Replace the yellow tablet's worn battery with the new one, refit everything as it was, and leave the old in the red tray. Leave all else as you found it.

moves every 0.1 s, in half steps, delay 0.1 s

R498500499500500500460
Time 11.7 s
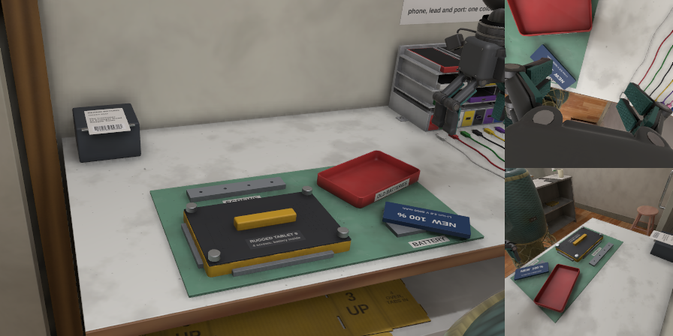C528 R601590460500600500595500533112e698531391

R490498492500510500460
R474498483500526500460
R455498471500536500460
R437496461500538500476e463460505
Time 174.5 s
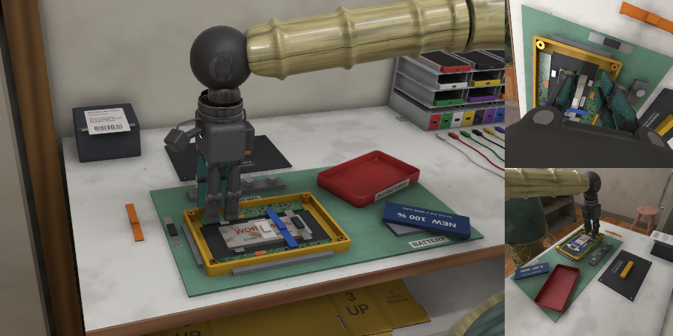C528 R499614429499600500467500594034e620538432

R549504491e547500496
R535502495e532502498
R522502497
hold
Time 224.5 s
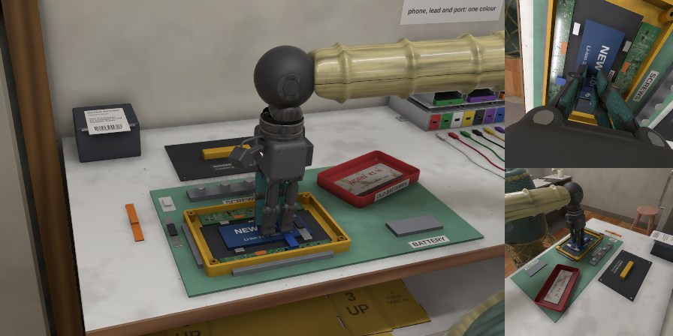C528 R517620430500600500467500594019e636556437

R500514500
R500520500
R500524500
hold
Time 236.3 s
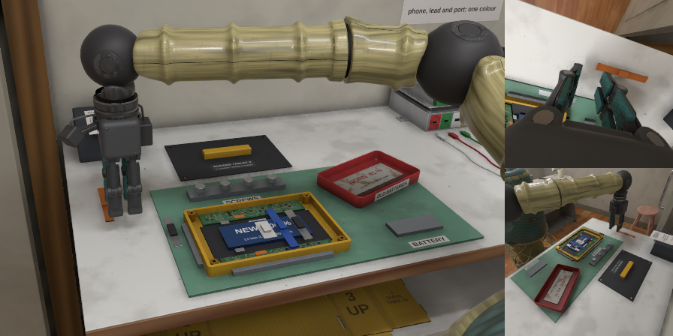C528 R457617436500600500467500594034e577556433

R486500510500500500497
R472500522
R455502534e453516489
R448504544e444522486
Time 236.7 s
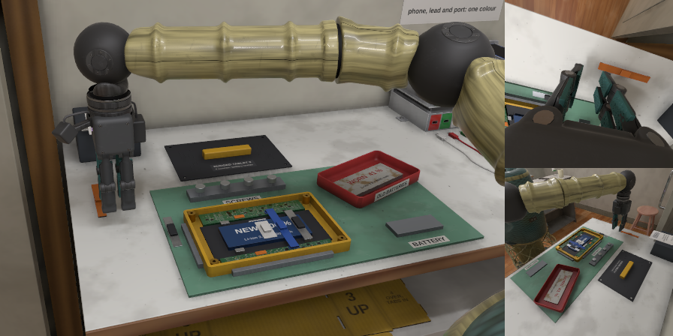C528 R451617441500600500467500594031e570558432

R454516540e446522487
R466528527e463524492
R483528513
R494522504
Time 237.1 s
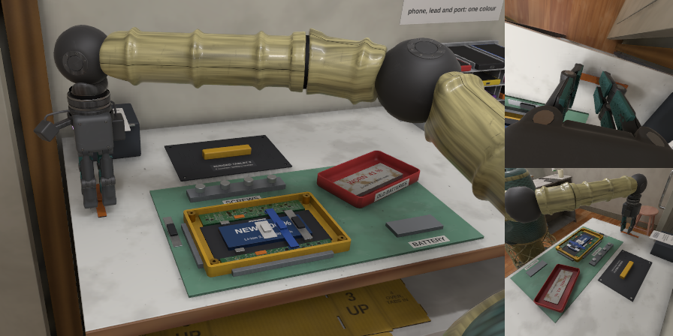C528 R443622447500600500467500594031e562562430

R502510501
R503504499
R500504500
R500504500500500500482
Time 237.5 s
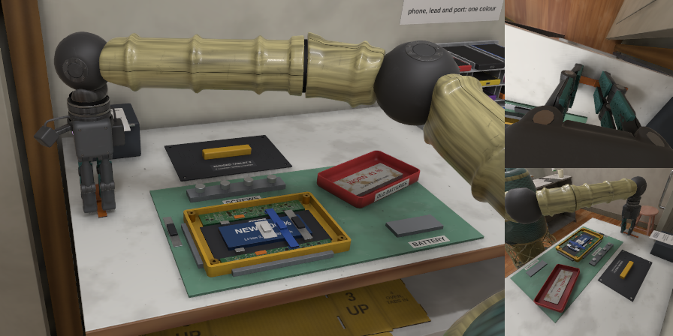C528 R443623447500600500467500594031e562563430

hold
hold
hold
hold
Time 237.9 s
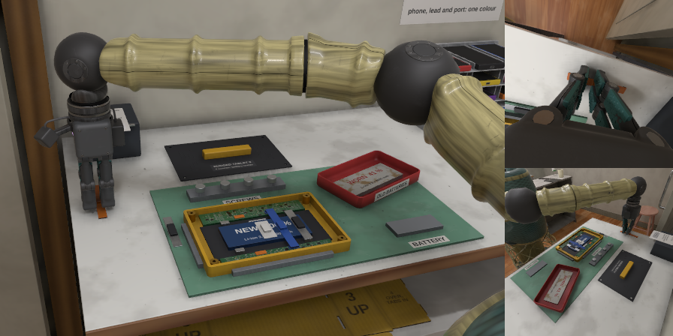C528 R443623447500600500467499594013e562563430

hold
R500490500
R497480501498500499521
R487478508
R479484514
R479492512
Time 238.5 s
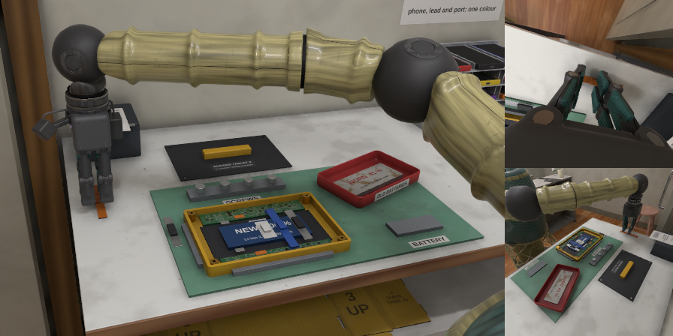C528 R441619449500600499467500594034e559561428

R485498508
hold
R497500501
hold
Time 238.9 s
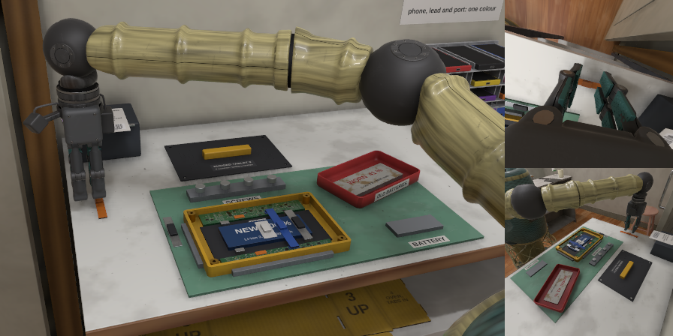C528 R439619450500600499467501594034e556562427

R500498500
hold
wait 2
R500512500500500500497e499512504
R500522500500498500500e503518505
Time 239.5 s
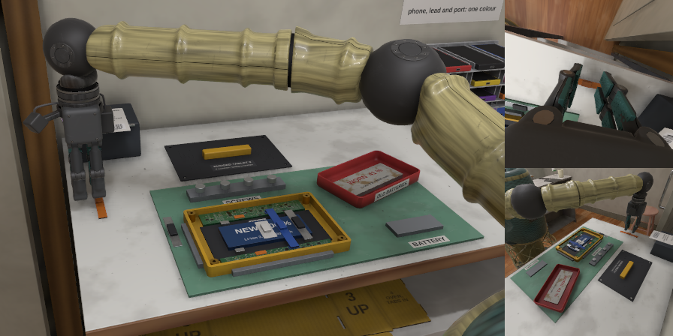C528 R439619450500600500467500594034e557562427

R502522501
R503514499
R501506498
R500504500
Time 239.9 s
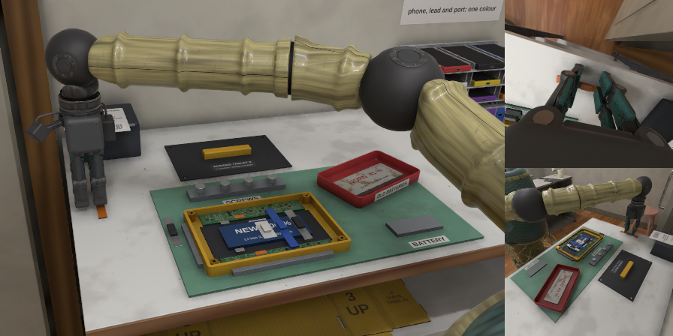C528 R439623450500600500466500594031e557564428

R500502500500500500482
hold
R500498500
hold
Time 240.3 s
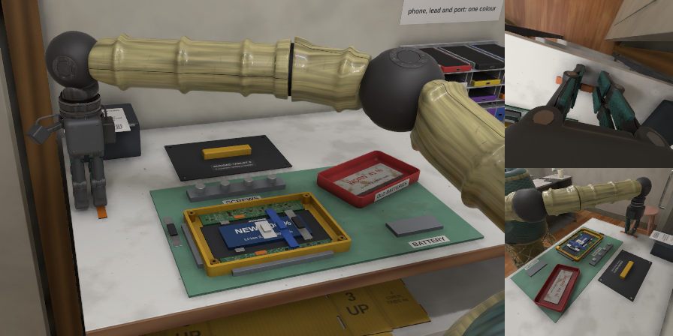C528 R439624450500600500466500594019e557564428

hold
R500500500500500500492
hold
hold
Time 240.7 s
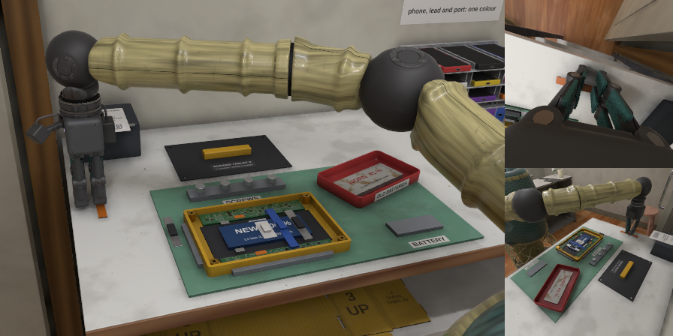C528 R439623450500600499466500594019e557564428

R501482498
R505466497
R526456490e529476507
R553458479e559472519
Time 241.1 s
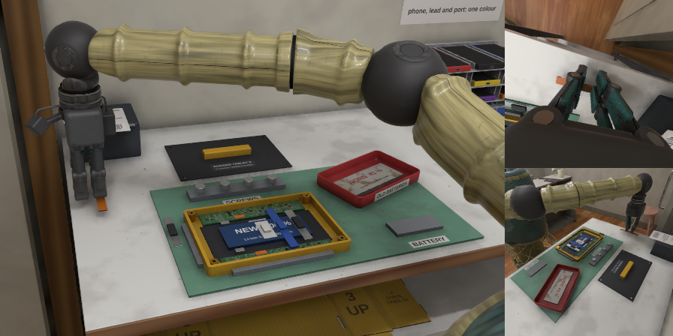C528 R441618449500600500466500594019e560561428

R579470471500500500500e586472528
R594486463e600478530
R598498463e603482527
R601500461e600486522
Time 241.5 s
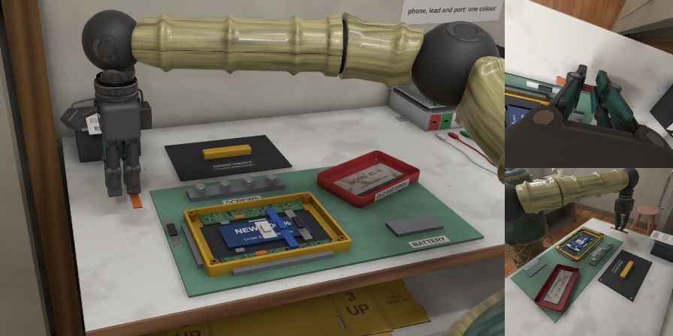C528 R461614442499600501466499594019e581555434

R601500461e599488518
R601500461e596490514
R601500461e596490510
R599500461e593492505
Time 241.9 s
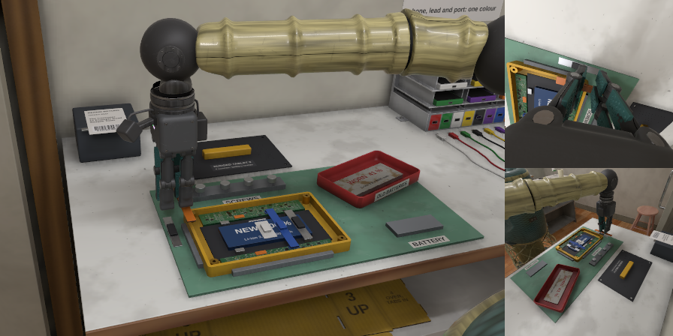C528 R483614433499600501466499594019e603552437

R594502463499502497500e588494501
R586506467e580500501
R567514474
R546522481
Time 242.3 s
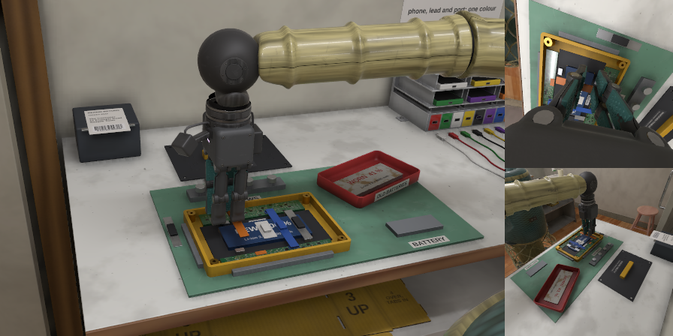C528 R501615426499600501467499594019e620552437

R522526490
R505522497
R500512500
hold
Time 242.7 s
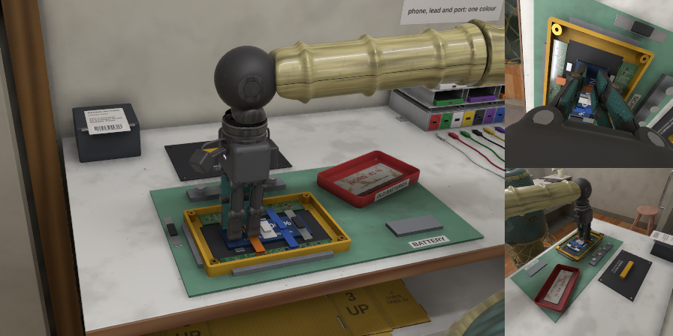C528 R504620425500600500467500594019e623553438

hold
R498508499
R500514500e501514504
R498520499
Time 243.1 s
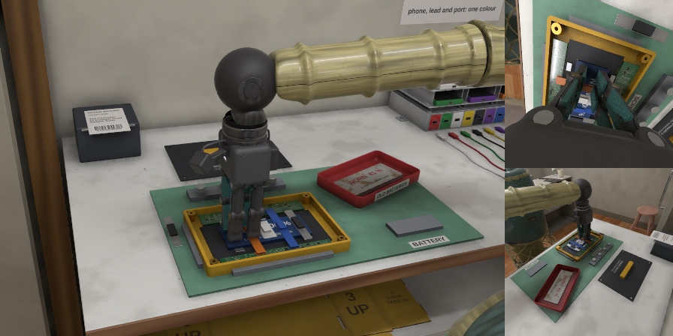C528 R504620425500600500467500594019e623554438

R498524499
R498526499
R498524499
R498514499
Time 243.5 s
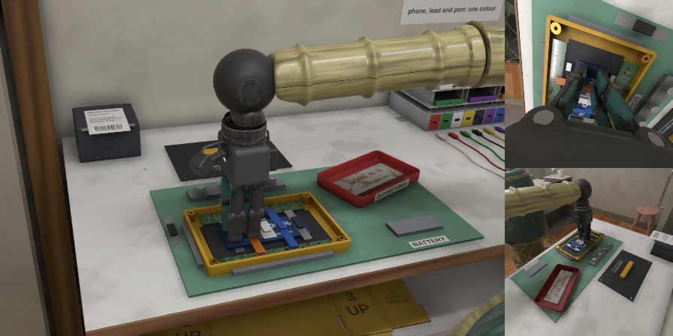C528 R504620425501600501467499594019e622553438

R498504499497500503500
R498498499
R498496499
hold
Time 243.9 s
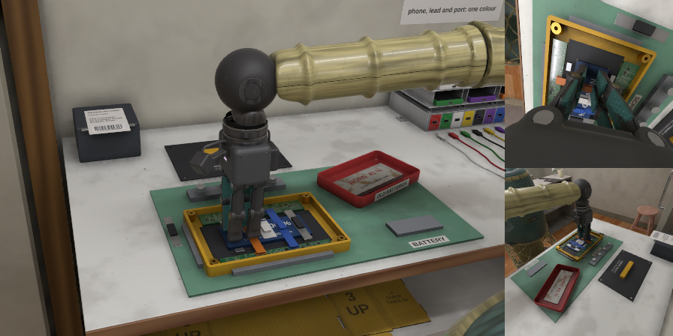C528 R504620425500600500467500594019e623553438

hold
hold
R498496499500500500510
hold
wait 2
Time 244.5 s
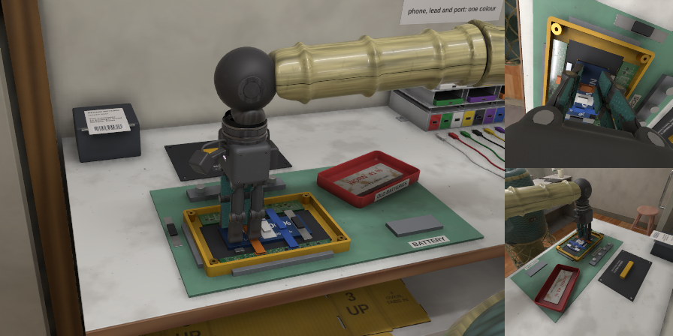C528 R504619425500600500467500594029e622553438

hold
hold
R501486498
R496474499500500500515e499494497
R472474501e475496500
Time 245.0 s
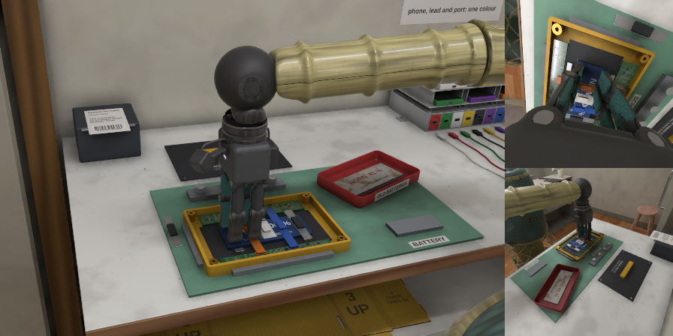C528 R504617425500600500467500594029e623552437

R446484505e448492500
R424492507e427494499
R416496506e418500499
R420500508e421502497
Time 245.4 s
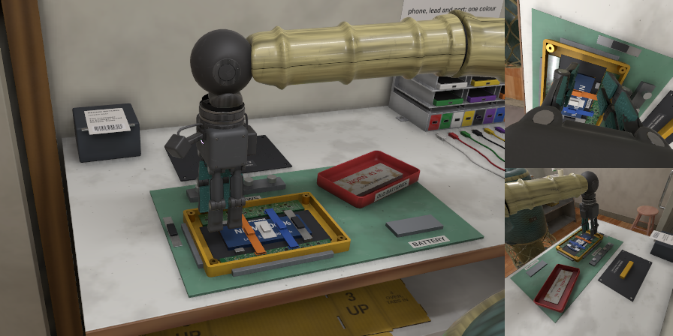C528 R491614426500600500467500594044e608551437

R429504506e430506496
R442506504
R454508504
R470508503
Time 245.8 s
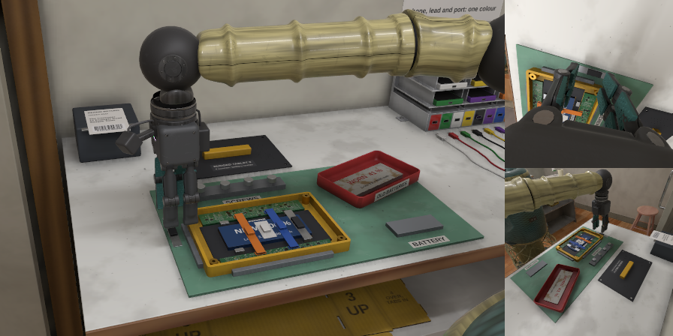C528 R476615428501600500467500594044e594552436

R483510501
hold
hold
R501500498
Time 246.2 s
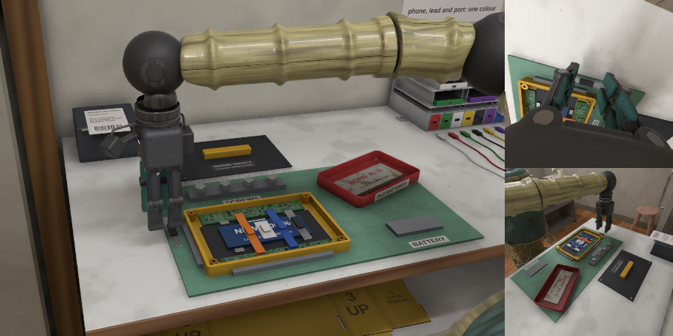C528 R473616428500600500467500594044e592553436

hold
hold
hold
R500510500500500500497
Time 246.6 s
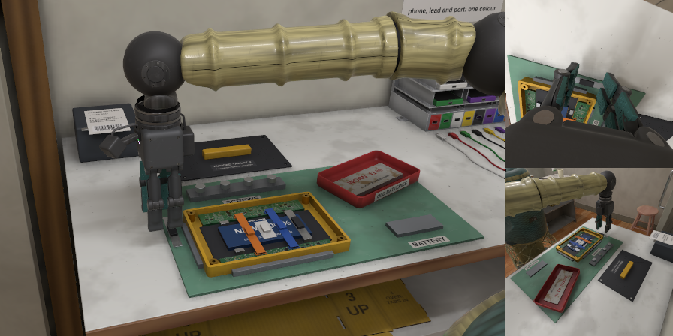C528 R473617428500600500467500594044e592553436

R500520500e501514504
R500524500e500518506
R500522500
R501516498
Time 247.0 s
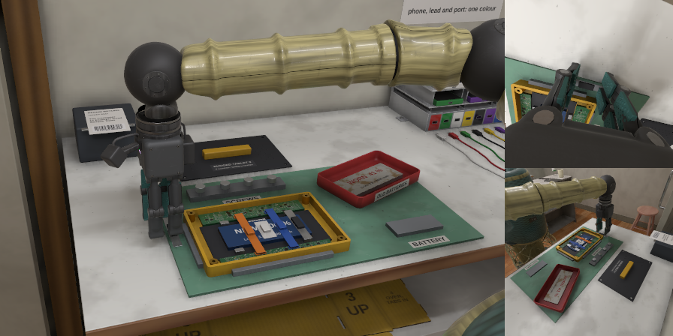C528 R473621428500600500467500594041e592555437

R499512497
R500506500
hold
R500500500500500500482
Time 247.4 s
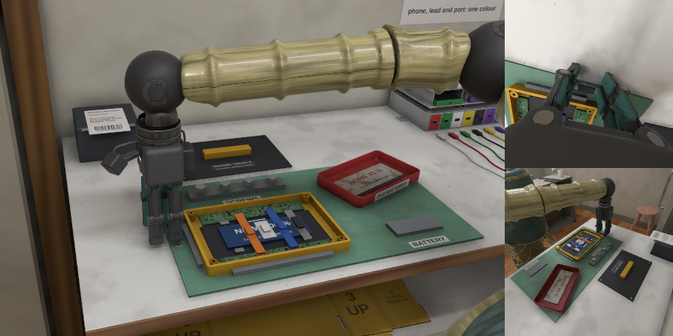C528 R473623428500600500467500594041e592556437

hold
hold
hold
hold
R500500500500500500492
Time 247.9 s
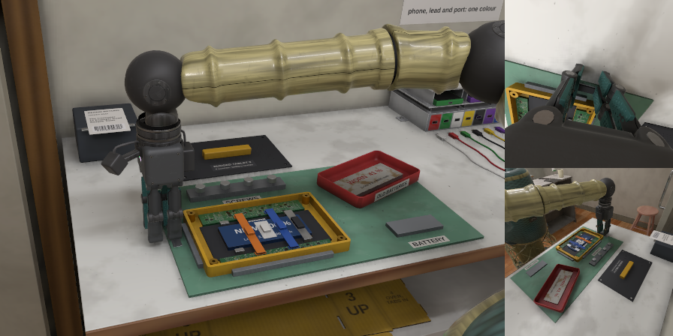C528 R473623428500600500467500594029e592556437

hold
hold
R500482500
R504464499
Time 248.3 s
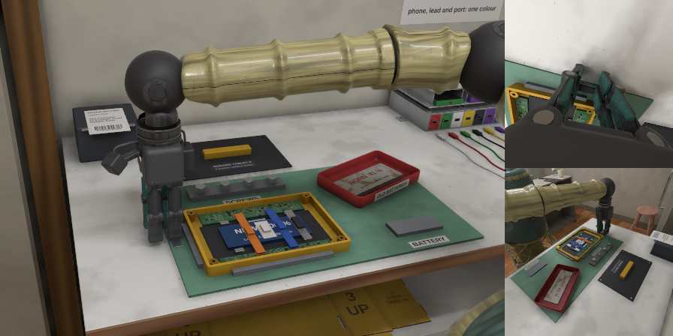C528 R473622428500600500467500594029e592555437

R532456492e534482498
R562460484e562484503
R583476483e578488504
R588496480e585494504
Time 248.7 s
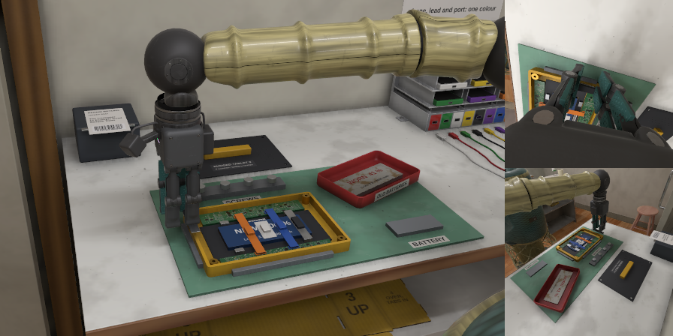C528 R485614425499600501467499594029e604551437

R573514484e570504504
R552522488e547508503
R527526494e524512504
R509522499
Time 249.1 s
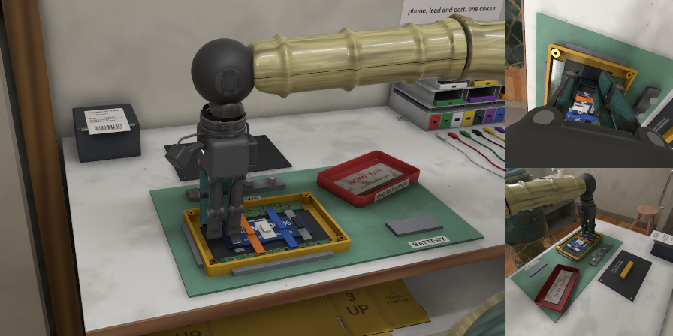C528 R497618423500600500467500594029e616553438

R500514500
hold
hold
R501508498
R501514498
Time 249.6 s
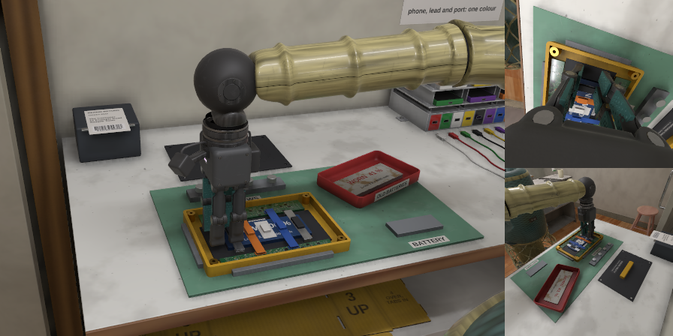C528 R497620423500600500467500594029e616553438

R500518500
R500524500
hold
hold
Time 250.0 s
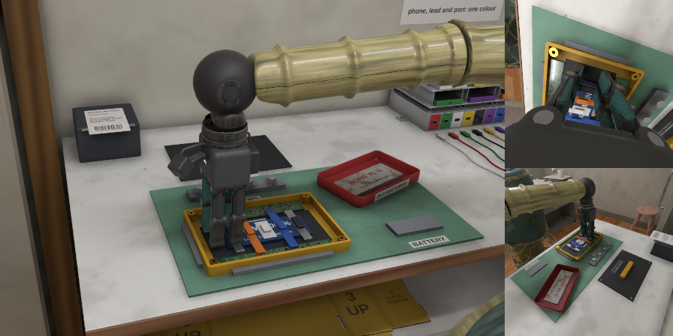C528 R497620423501600501467499594029e615553438

R500512500
R500502500
R500498500e506504502
R500494500e503506503
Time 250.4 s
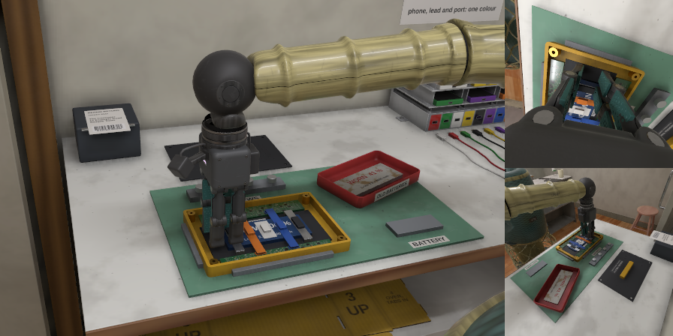C528 R497620423500600500467500594029e615553438

hold
hold
hold
R501496498500500500510
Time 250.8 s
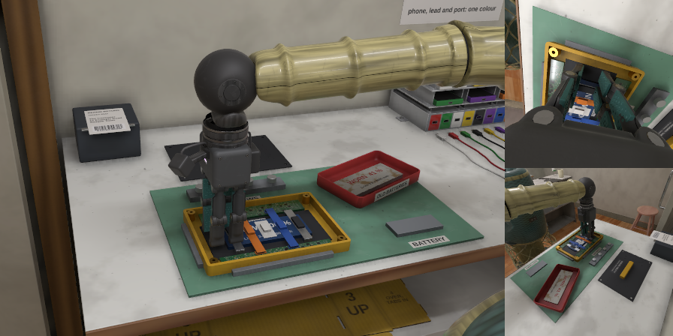C528 R497620423500600500467500594029e616554438

hold
hold
hold
hold
hold
